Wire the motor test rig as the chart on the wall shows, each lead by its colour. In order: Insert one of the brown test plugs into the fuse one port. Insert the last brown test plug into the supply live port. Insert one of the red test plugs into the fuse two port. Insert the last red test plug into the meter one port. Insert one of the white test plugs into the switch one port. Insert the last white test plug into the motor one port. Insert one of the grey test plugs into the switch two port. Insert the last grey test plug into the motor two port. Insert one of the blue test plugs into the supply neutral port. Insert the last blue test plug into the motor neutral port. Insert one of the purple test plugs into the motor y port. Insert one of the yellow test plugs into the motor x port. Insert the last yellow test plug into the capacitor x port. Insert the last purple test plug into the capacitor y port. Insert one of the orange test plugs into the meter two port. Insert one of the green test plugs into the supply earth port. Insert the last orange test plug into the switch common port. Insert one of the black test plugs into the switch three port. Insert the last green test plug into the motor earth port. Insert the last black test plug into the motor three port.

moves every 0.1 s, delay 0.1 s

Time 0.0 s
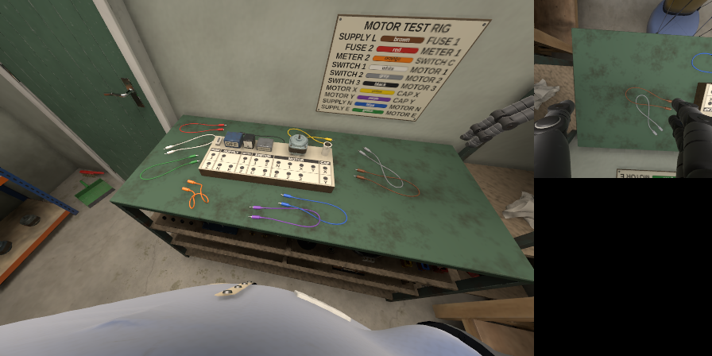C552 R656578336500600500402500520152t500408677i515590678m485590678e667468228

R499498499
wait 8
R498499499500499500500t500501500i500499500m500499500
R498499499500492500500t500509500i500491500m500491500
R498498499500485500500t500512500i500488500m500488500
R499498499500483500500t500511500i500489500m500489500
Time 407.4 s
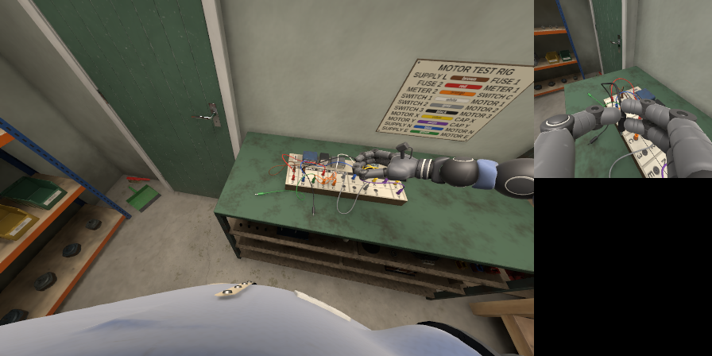C552 R583628362437544564573505569001t500486659i515506660m485513661e696555222

R513538514510520507500e499516510
R511537512509518506500e499518519
R510537511509518506500e497523530
R508534510510517505500
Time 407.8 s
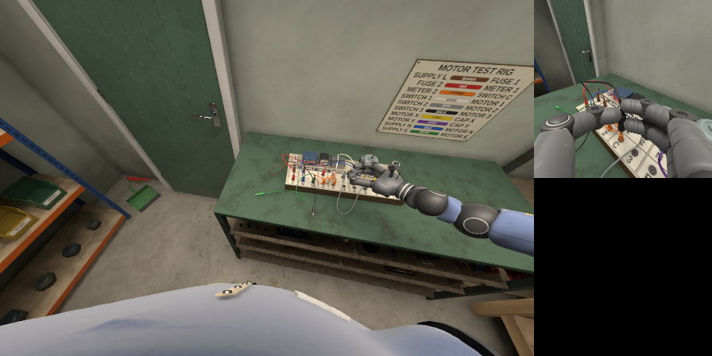C552 R588644369453529583588506548001t500486659i515506660m485513661e695563231

R506533509510517504500
R505531508509516503500
R504527506507513502500
R504524505505509501500
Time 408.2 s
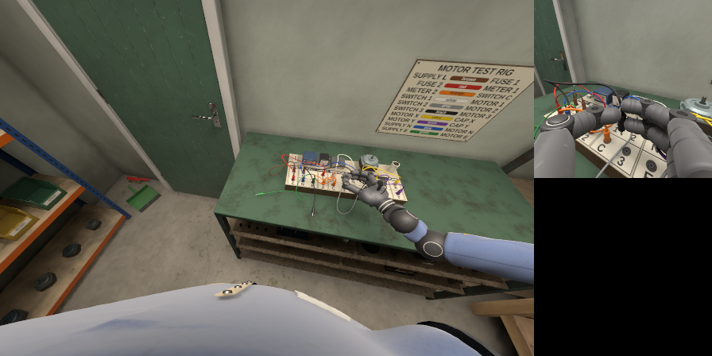C552 R591658373470517594595507529001t500486659i515506660m485513661e692578246

R502519503503505500500
R501512501t500506497m500494497
R500505499t500505497i500497498m500495497
R499501499i500496498
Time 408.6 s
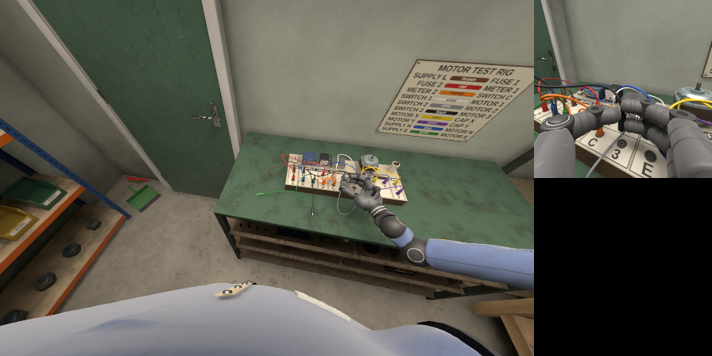C552 R592663374474514596597506525002t500485659i515506660m485513661e690584250

Rt500506497m500494497
hold
Rt500507496i500495497
Rm500493496
R500499500
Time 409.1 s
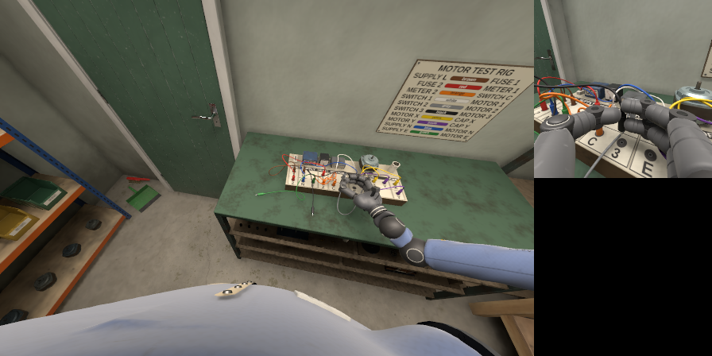C552 R592664374474514596597506525001t500486659i515506660m485513661e690584251

R501500501
hold
hold
hold
R500494498e502499492
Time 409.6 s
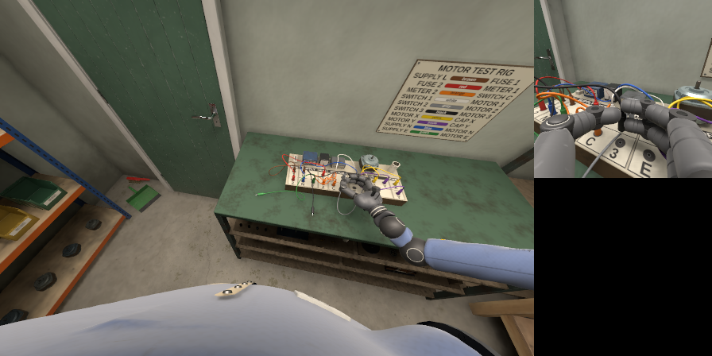C552 R593664374474514596597506525001t500486659i515506660m485513661e690584251

R501490498e503499487
R502488497t500506497m500494497e504496485
R504488497t500504498i500497498m500495498e504495484
R506493498m500496498
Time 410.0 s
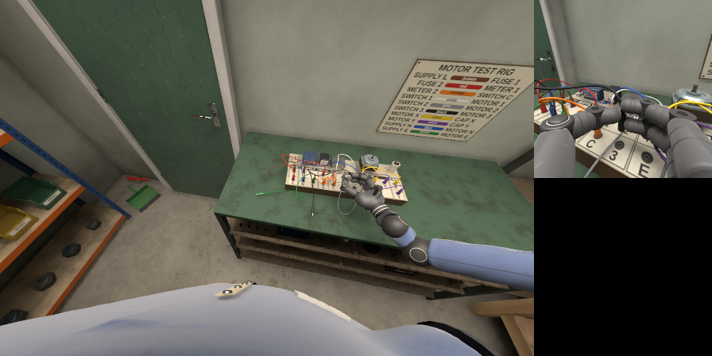C552 R594660374474514596597506525001t500485659i515506660m485513661e691583245

R507499498
R504505498
R500510499
R495509500
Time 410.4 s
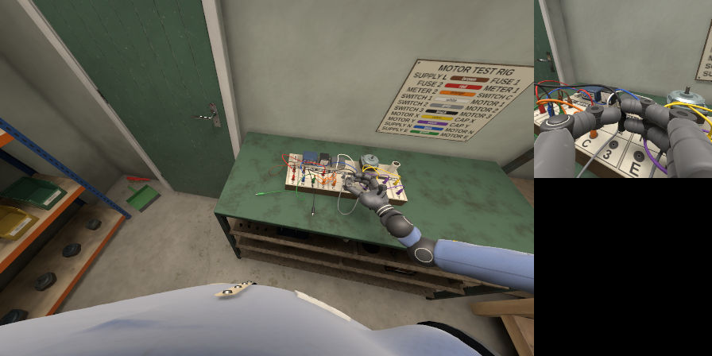C552 R597661373474514596597506525002t500485659i515506660m485513661e691583244

R492506501
R491502501t500505497m500495497
R490498500t500506497i500496498
Rm500494497
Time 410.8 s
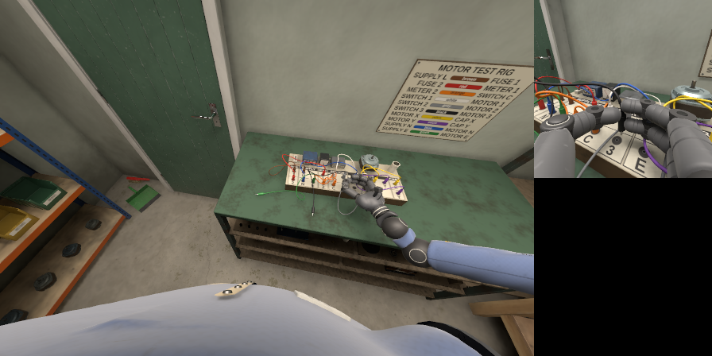C552 R594664374474514596597506525002t500485659i515506660m485513661e690586246

R496498500t500504498i500497498m500495498
Rm500496498
R499499499
hold
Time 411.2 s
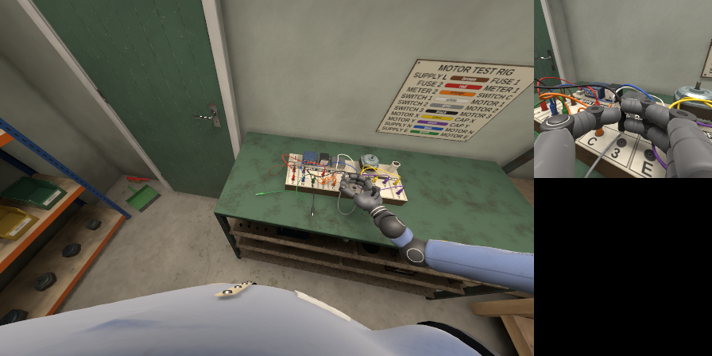C552 R593663374474514596597506525002t500485659i515506660m485513661e690586247

hold
R499503496
R500507494
R499507496
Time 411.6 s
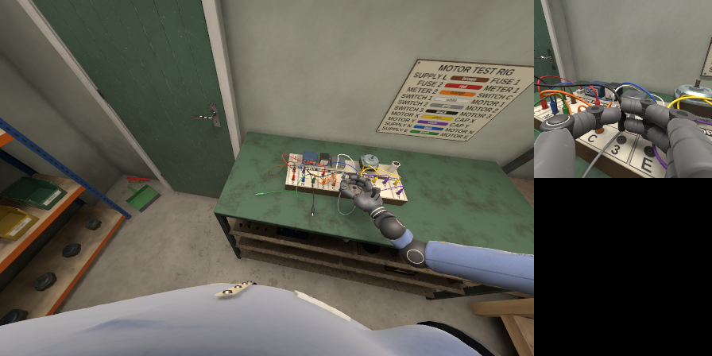C552 R593665373474514596597506525002t500485659i515506660m485513661e690587246

R498504501
R498503503
R498503503
R498503501e499500505
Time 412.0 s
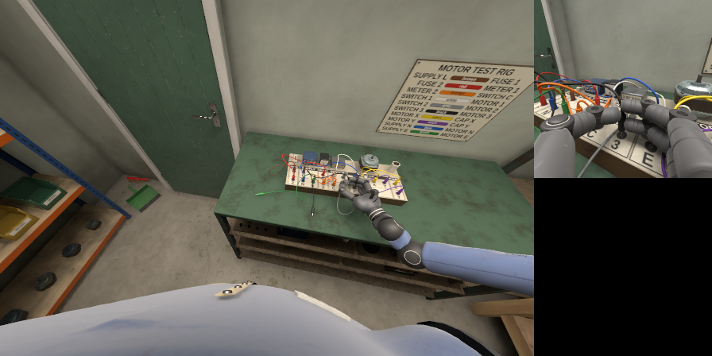C552 R593668374474514596597506525002t500485659i515506660m485513661e689589248

R499502500t500505497i500496498m500495497
R499502499m500494497
R499503499t500506497
Rt500507496i500495497
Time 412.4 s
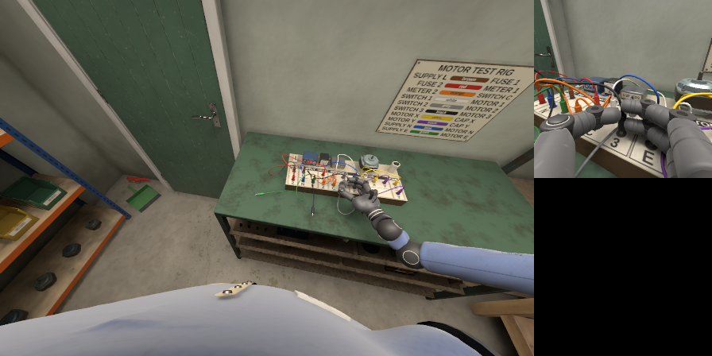C552 R593669374474514596597506525002t500485659i515506660m485513661e689589249

Rm500493496
hold
hold
hold
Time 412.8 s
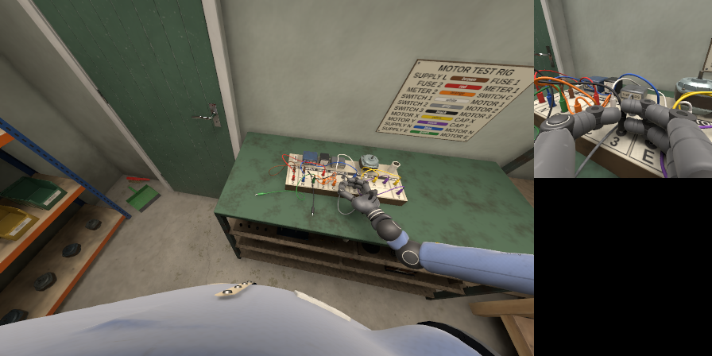C552 R593669374474514596597506525001t500486659i515506660m485513661e689589250

Rt500511494i500492495m500490495
R498501499t500516490i500488492m500486492
R498503498i500488492
R499505498m500485492
R499507499t500516490i500488493
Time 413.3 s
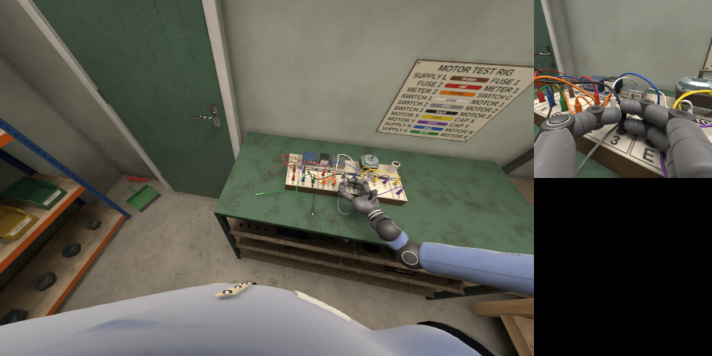C552 R593670374474514596597506525000t500486659i515505660m485513661e688590250

R498508499
hold
R499505499
hold
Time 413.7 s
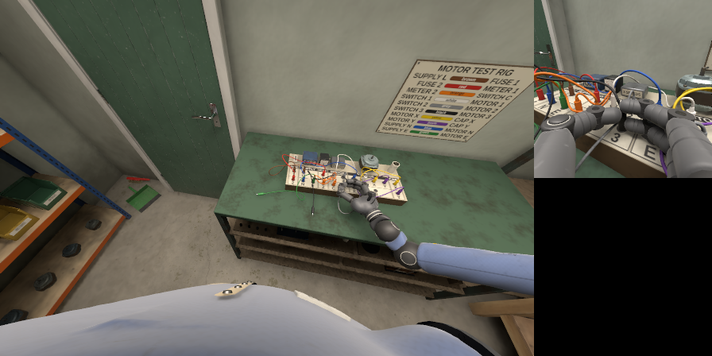C552 R593671374474514596597506525000t500486659i515504660m485513661e688591251

R499505498
hold
hold
R499502498t500514491i500491494m500486492
R499499498t500506495i500501497m500494495
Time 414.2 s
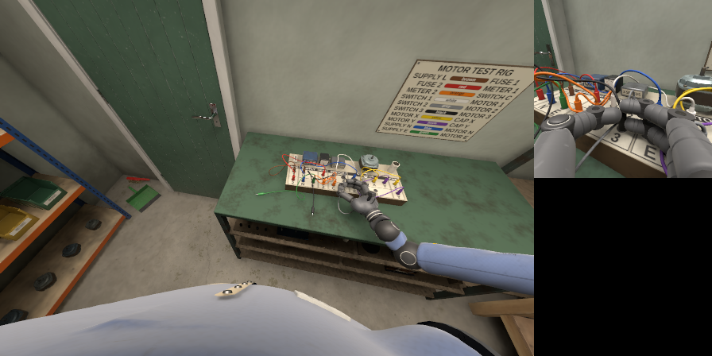C552 R593671374474514596597505525000t500486659i515504660m485513662e688591250

R500499498t500495499i500512500m500504498
R500499497t500492499i500515500m500507498
R500498496500500500500t500491500i500515500m500508499
Ri500509500m500508500
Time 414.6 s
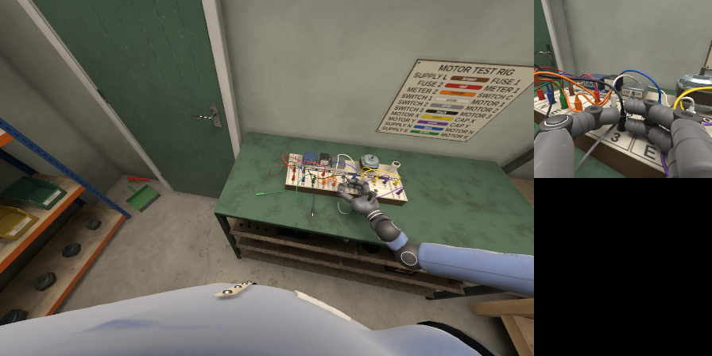C552 R593671373474515596597506525013t500481658i515516660m485517659e688590249

R499498498t500498500i500503500
hold
Rm500502501
hold
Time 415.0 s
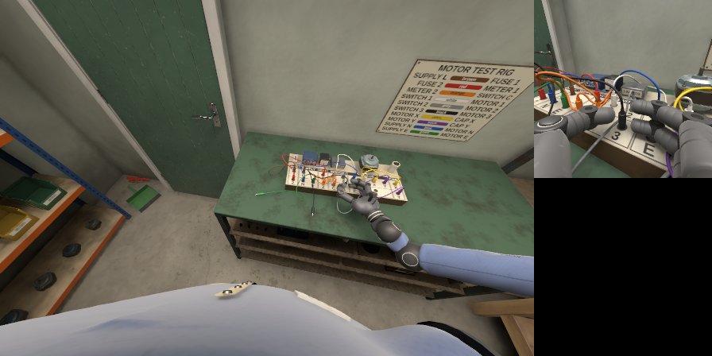C552 R593671373474515595597506525022t500477658i515521660m485523660e689590249

Rm500501501
R500498496m500500501
R501497491m500499500
R504492482e505491486
R505486473500499500500m500498500e508484477
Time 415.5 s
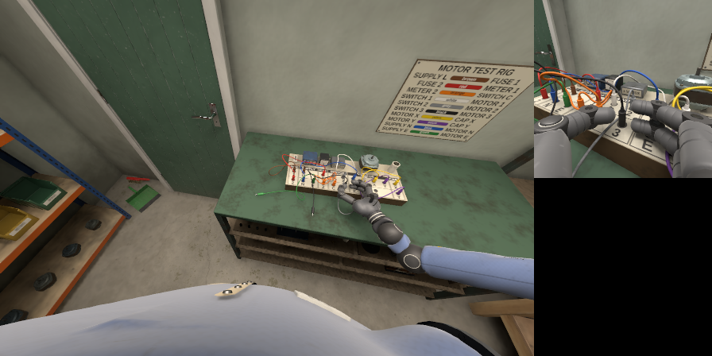C552 R594670368474515595597506525022t500477658i515521660m485522660e690588245

R499478470500493500500
R490473472501486500500
R479472484501476500500
R470474496500468500500e506473478
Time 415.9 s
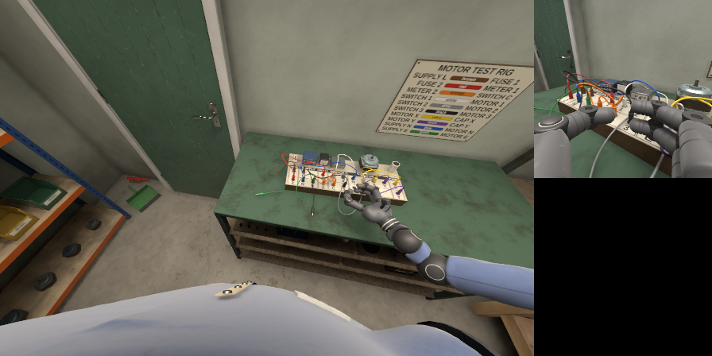C552 R589659358456514589590505544021t500478658i515521660m485521660e694577232

R468478502498463499500
R469483504497461497500
R468483507497460496500
R469486508497459494500e495486555
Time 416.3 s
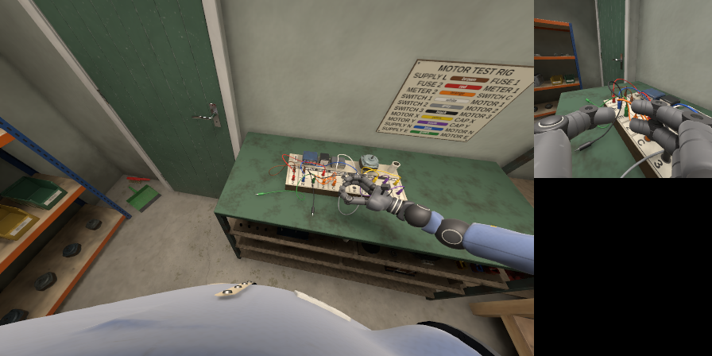C552 R574652359416518551553505585021t500478658i515521660m485521660e694570237

R472490507497460492500e490483569
R473491508497462490500e484487575
R475493507499466490500e479491573
R479494505500471491500e477493568
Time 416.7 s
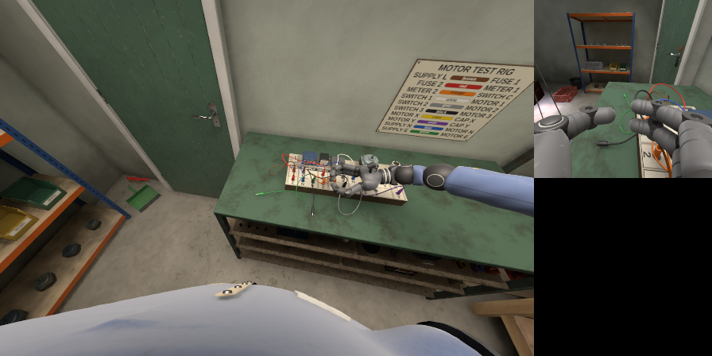C552 R563649360405530499501504600021t500478658i515521660m485521660e688565266

R480495504501473491500e473492569
R479496505502473490500e465487572
R480495505503474491500e461482572
R481497504504476492500e459481566
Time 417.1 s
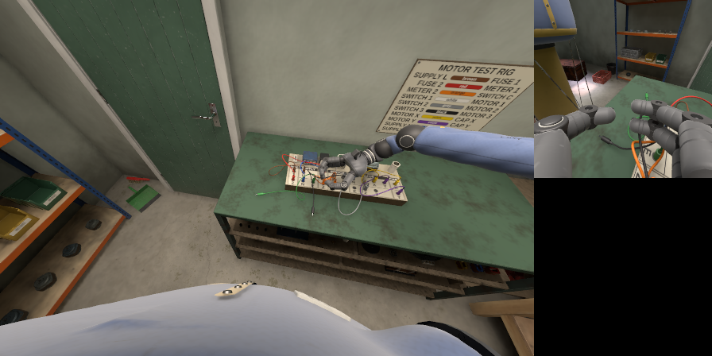C552 R555648361416542465463503593021t500478658i515521660m485521660e675560295

R481497503504477492500e455479564
R481497503504477492500e449478563
R481497503505477493500e445468561
R480497503506476493500
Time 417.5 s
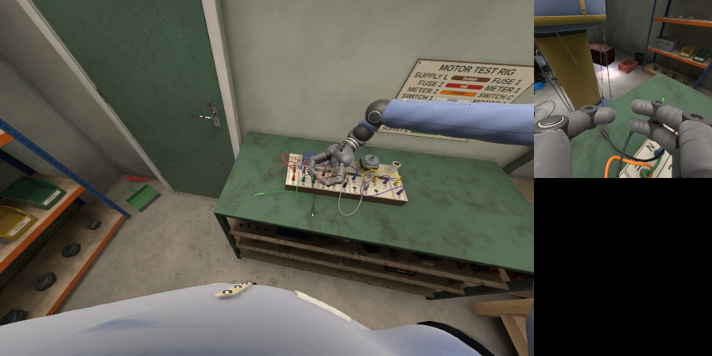C552 R549648361436553444435503576021t500478658i515521660m485521660e656551319

R480497503507476493500
R480497502508476494500
R481498501509475494500
R479498501510472495500e428467538
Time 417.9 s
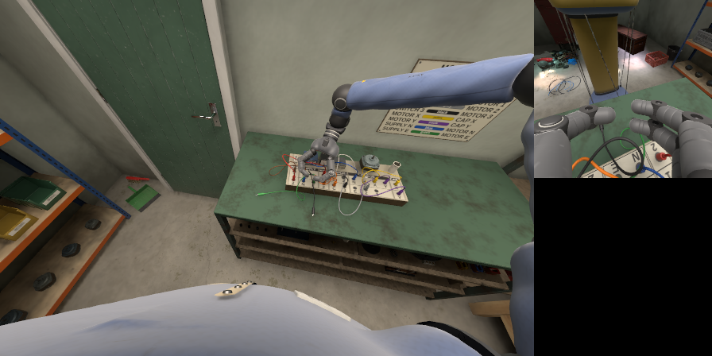C552 R542648362464564432412502548021t500478658i515521660m485521660e630533339

R476497502512469496500e427471533
R473497502514467496500e431476527
R469497500517461498500e432478522
R465498499519454501500e435472515
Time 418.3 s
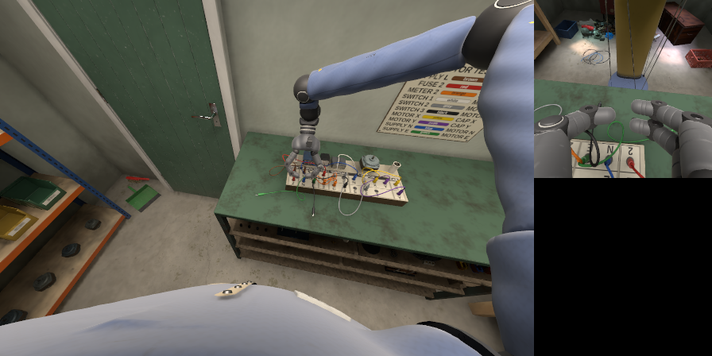C552 R533648363501579439400501499021t500478658i515521660m485521660e602522350

R462499499521450505500e441466508
R462500499520450509500e456466501
R463503499518451513500e473473497
R463509500515451517500e489482496
